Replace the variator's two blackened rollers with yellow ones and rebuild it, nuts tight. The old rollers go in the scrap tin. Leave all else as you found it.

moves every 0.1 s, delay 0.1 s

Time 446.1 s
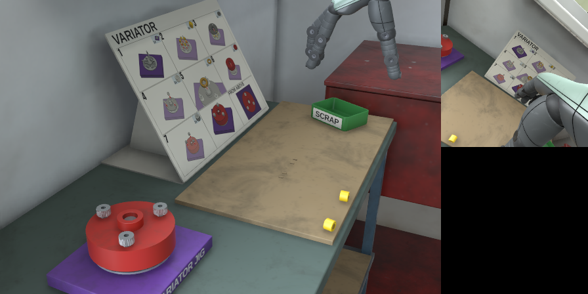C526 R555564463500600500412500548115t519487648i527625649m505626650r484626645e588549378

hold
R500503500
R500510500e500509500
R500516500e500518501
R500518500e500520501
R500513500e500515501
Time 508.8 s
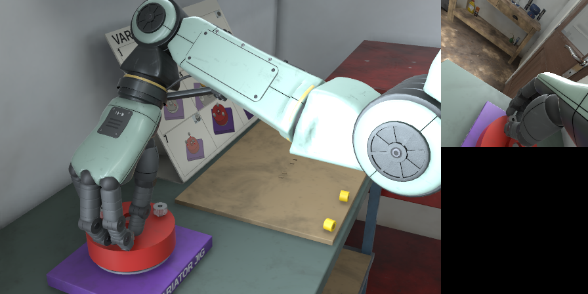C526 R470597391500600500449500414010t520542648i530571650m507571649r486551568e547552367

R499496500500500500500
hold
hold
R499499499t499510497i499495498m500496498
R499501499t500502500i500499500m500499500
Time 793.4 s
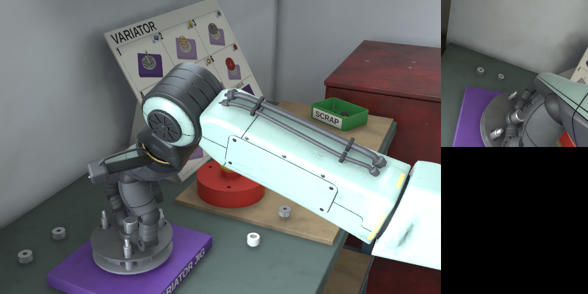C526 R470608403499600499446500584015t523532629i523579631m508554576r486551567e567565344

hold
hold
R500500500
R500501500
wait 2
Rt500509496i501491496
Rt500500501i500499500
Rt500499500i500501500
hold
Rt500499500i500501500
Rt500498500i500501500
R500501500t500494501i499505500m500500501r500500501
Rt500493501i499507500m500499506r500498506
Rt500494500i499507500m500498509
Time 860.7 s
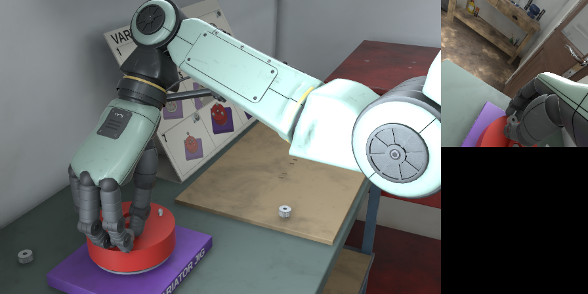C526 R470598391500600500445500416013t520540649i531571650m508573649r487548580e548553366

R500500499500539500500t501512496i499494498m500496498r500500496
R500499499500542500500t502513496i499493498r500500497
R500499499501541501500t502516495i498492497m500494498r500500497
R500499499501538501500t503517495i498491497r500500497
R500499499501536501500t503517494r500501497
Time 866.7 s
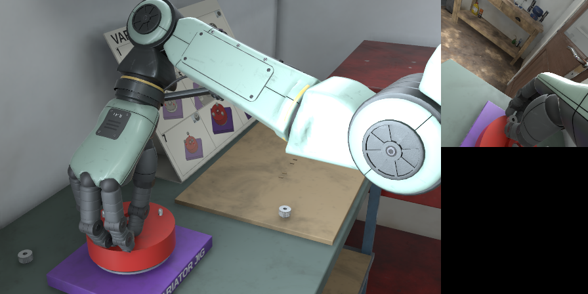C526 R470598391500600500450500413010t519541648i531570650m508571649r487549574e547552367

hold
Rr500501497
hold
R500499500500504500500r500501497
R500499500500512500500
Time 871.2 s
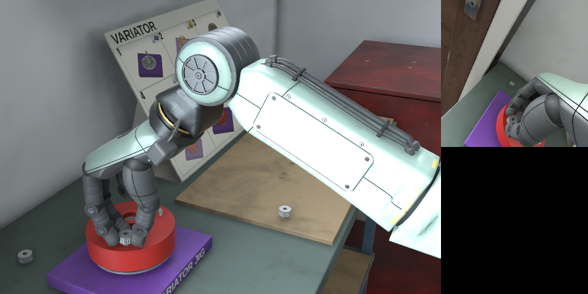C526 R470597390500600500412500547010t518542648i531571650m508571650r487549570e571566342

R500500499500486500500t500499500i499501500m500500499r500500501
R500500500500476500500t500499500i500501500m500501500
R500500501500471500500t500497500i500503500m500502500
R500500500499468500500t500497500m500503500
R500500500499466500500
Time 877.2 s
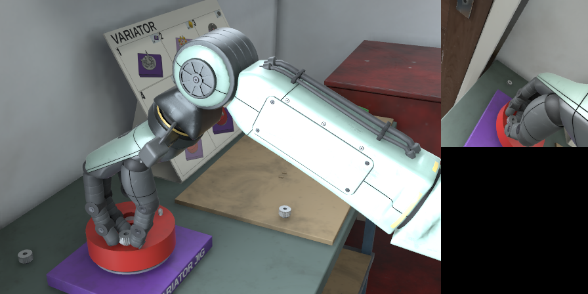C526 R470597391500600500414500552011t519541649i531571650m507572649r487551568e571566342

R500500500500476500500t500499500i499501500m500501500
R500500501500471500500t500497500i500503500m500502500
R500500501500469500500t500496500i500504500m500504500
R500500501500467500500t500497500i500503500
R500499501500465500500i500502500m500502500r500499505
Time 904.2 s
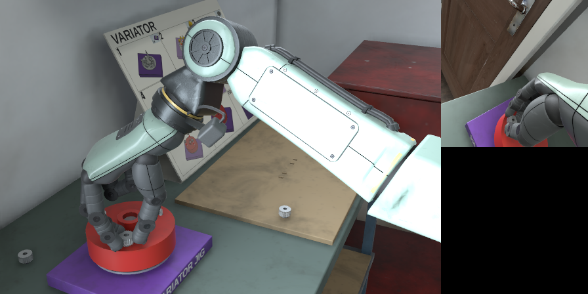C526 R470598391501600500400501504009t519541648i531569650m507570649r487551568e567564349

R500501498501532501500
R500500498501528500500t501509497i499495498m500496498
R499500498500521500500t500499500i500499500m500499500
R499500499500508500500i500501500m500500499
R500500499501493500500t501499500m500500499
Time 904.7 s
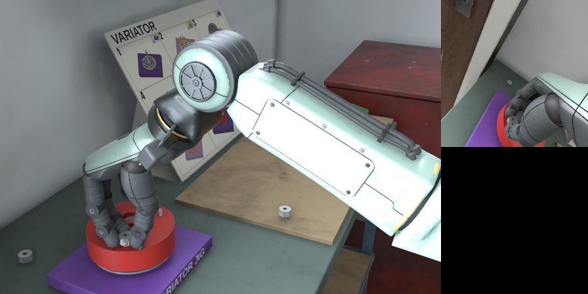C526 R470598390500600500414500551011t518540648i532569650m507572650r487551568e572566342

R501501499500481500500i500502500m500501500
R501500500500473499500t501499500m500501500
R500500500500469499500t500496500i500504500m500504500
R499501500500467500500t500497500i499504500
R500501501499466500500i499505500m500503500
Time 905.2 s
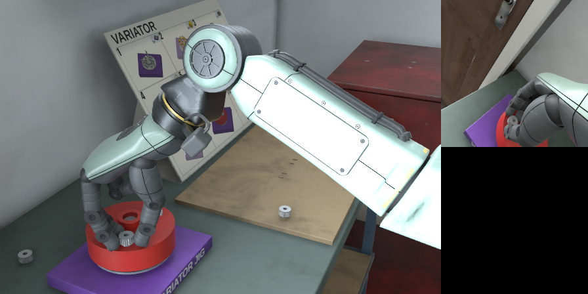C526 R470598390500600501400500509017t519537648i531572650m507575649r487551568e570565345

R500500501499465500500i500504500m500500501
R500500502500462500500m500499500
R499500502500460500500t500501500i500498499m501499500r500497512
R499500501499459499500t500504501i500494500m501496500
R499500501499459499500m501496500
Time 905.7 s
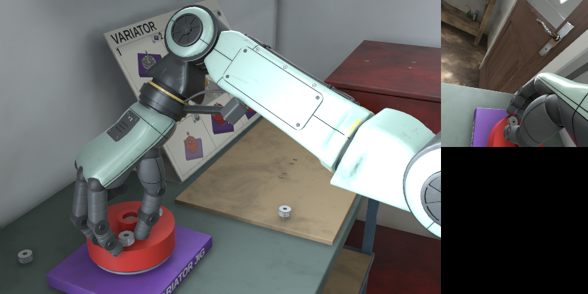C526 R470598390499600501419500441019t519537648i531575650m508576650r487549573e558560358

R499500502500469499500t500498500i500495500m500495500
R499500501500482499500i500494500m500495500
R500500500500500500500i500494500m500499500
R500500500500515500500t500509499i499497499m500498499r500500499
R501500500500529500500t501517496i498495497m499495497r500500497
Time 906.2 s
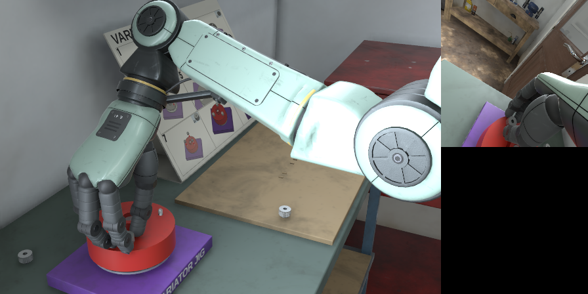C526 R470598391500600500443500418014t520536648i531568651m508571650r487548579e548553366

R501501500500539500500t502522494i498493496m499492496r500500496
R501501499500542500500t502519494i498491496
R500500499500541500500i498490496m500491496r500500497
R500500499500539500500r500500497
R500500499501537501500r500500497
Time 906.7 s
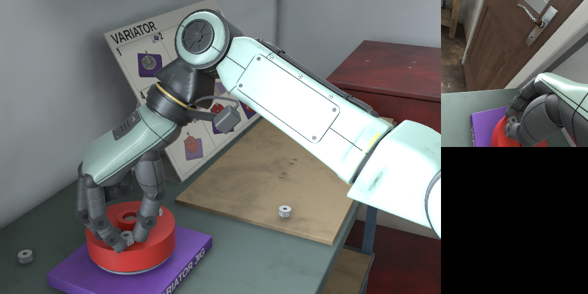C526 R470598391501600499403500477009t519541648i531568650m508571649r487548575e563562354

R500500498501535501500i498491497r500501497
R500500498501533500500r500501497
R500500498501532500500
R500500498501528500500t502509497i499495498m500495498r500500499
R500500499500521500500t500499500i500500499m500499500r500499502
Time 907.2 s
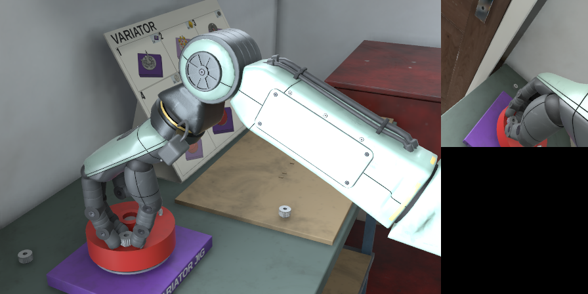C526 R470598390500600500408500540009t518541648i531569650m508571650r487549570e571566343

R500500499500508500500i500501500m500501500
R500500499500492500500t500499500
R501500499500480500500i500501500
R501500500500473500500t500499500m500501500
R500500500500470499500t500497500i500503499m500503499
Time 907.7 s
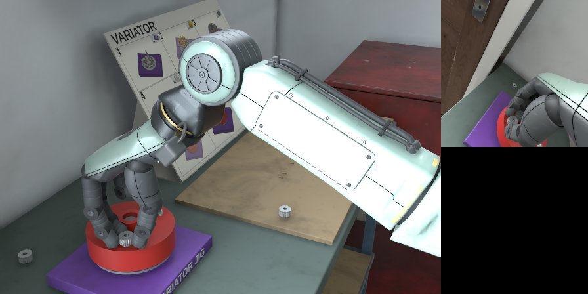C526 R470598390500600500406500533014t518539648i531571650m508573650r487548572e571566343

R500500500500468500500
R500500501500466500500
R500500502500464500500
R500500502499462500500
R500500502499460499500t501501501i500501501m500500501r500500507
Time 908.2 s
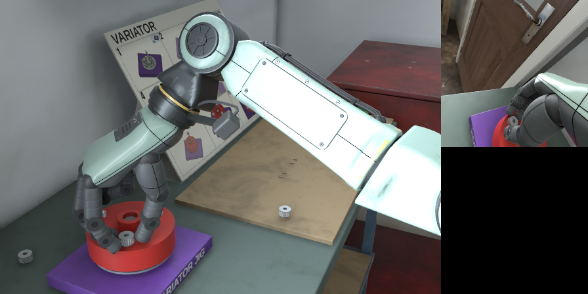C526 R470598390500600501405500469019t518537648i531574649m508576649r487548572e564563352

R499500501500458499500t501504501i500498501m500496501
R499500501500459499500t501505501r500500506
R499500501499469499500t500506500i500495500m500495500
R499501501499482499500t499500500i500495500m500494500
R499501500500500500500t499500499i500495500m500499500
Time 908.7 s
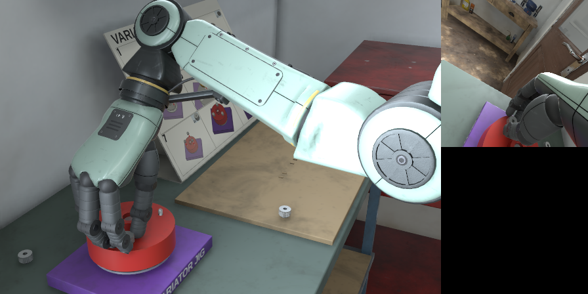C526 R470598391500600500446500416013t521540650i531571650m508572650r487548580e549554365

R500501499500515500500t499507498i499498499m500498499
R501501500500529499500t500517495i498497498m500496497r500501497
R501501500500540499500t502523493i498494497m499492496r500500496
R500501499500543500500t503523493i498492497m499490496
R499501498500541501500t503521493r500500497
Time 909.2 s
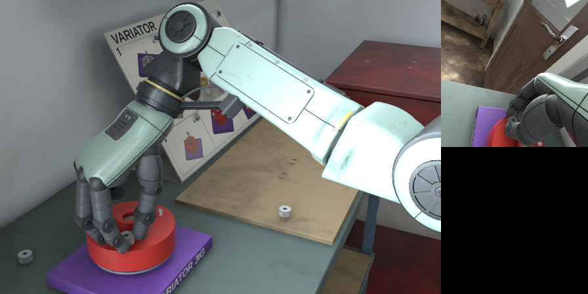C526 R470598391501600500414501449010t519542649i531570650m508572650r487549576e556559360

R499501498501539501500r500500497
R499501499501537500500m500490495r500500497
R499501499500535500500r500501497
R499501499501533501500t503520493r500501497
R500501499501532500500
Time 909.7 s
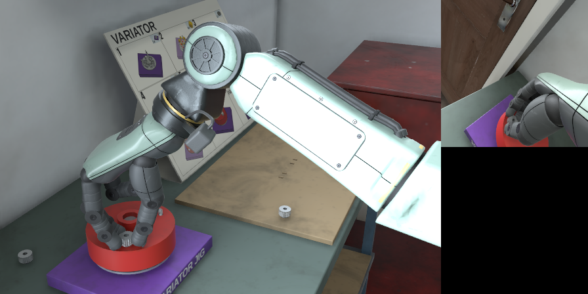C526 R470598390500600499402501518009t520542649i530570650m508571650r487549572e569565346

R499500499501528500500t501510497i499496499m500495498
R499500499501521500500t500499500i500499500m500499500r500499502
R500500499501508500500i500501500m500501500
R500501499500493500500t500499500
R500501500500481500500i500501500
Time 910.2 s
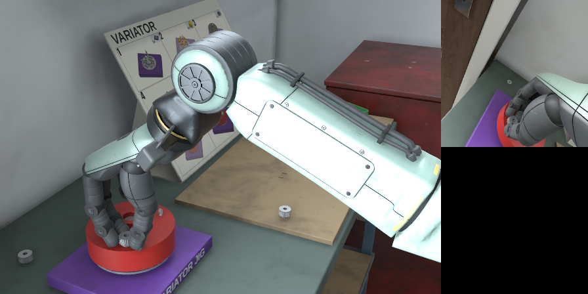C526 R470598390500600500413500549013t519540649i531571650m508573650r487549572e572566342

R500500500500473500500t500499500i500501500m500501500
R500500500500469500500t500495500i500505500m500504500
R500501501500467500500t500494500m500505500r500500503
R500501502500466500500r500500505
R500501502499464499500t499496500i500501500m500501500r500500505
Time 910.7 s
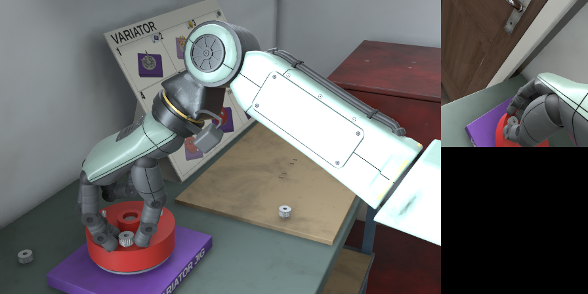C526 R470598390500600501400500496021t520536649i531576650m508578650r487548574e568565347

R500501502499462499500m500498500r500500504
R500501502499461500500t499502500i500498500r500500503
R500501501499459500500t499505500i500495500m500495500
R500500501500458499500m500495500
R499500501500468499500t499505500i500495500m500495500
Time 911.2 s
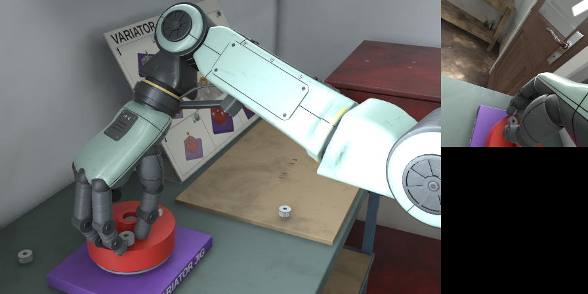C526 R470598391499600500430500429017t520538649i531573650m508575650r487548580e555558361

R499500500499481499500t499504500i500495500m500494500
R500500500499491499500t499500500i500495500m500494500
Rt500504499i500498499m500498499
R500501500t500512496i499496498m500496497r500500497
Rt501519494i498493497m500493496r500500496
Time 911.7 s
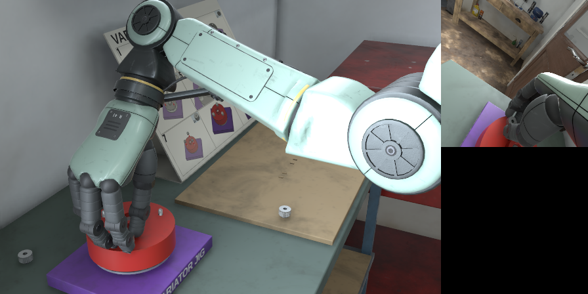C526 R470598391500600500451500413012t520538649i531569650m508570651r487548580e547552367

Rt501521493i498492497m500492496
Ri498491497m500491496r500500496
R500500500501505500500
R500500500501513500500r500500497
R500500499500523500500r500501497
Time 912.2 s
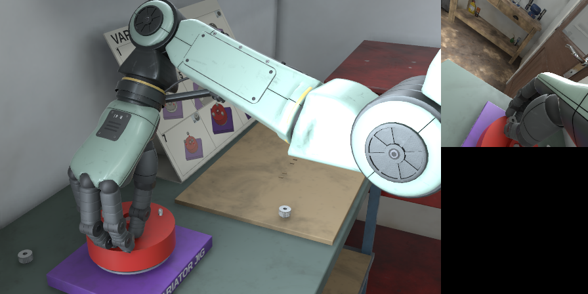C526 R470598391500600500445500416010t520541648i531569650m508570650r487548574e547553366

R500501499500535501500
R501501499500541501500t502519494r500501497
R501501499500541500500
R500501499500540500500t504519494m499490495r500501497
R500501499501538500500
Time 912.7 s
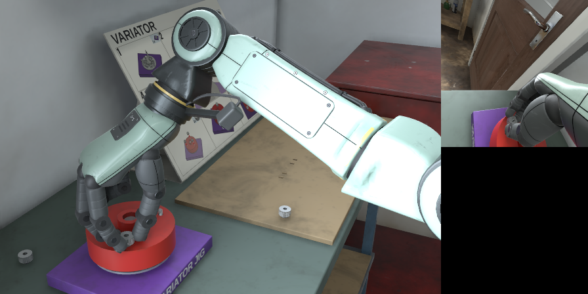C526 R470598391501600499405500470010t518541648i531568650m508571650r487550570e561561355

R500501499501536500500
R500500499501534501500r500501499
R500500499501533500500
R500500499500531500500t503514496i499494498m500492497
R500500499500524500500t501505499i500498499m500497499
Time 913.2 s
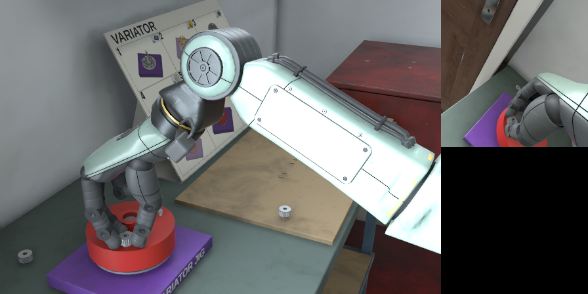C526 R470598390500600500406500535009t518541648i531569650m508571650r487551568e571566344

R500500499501515500500t500499500i500501500m500499500r500499501
R501501499501501500500t501499500m500500499
R501501499500486500500i499501500m500500499
R501501500500476499500t501499500i500501500m500500499
R500500501500471499500t501497500i500503500m500502500
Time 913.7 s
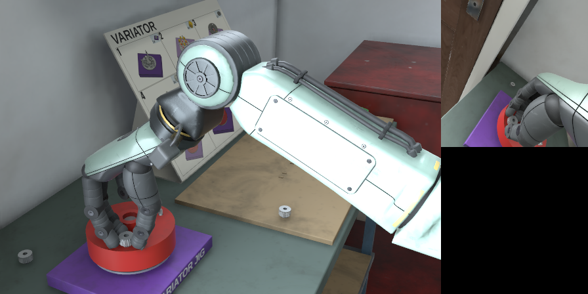C526 R470598390500600500408500538013t518539649i531571650m508573650r487550568e572566342

R500500501500468500500t500496500i500504500m500503500
R500501500499466500500i500504500m500504500
R500501501499465500500m500501500
R500500502499464500500t500498500i500501500
R500500502499462500500
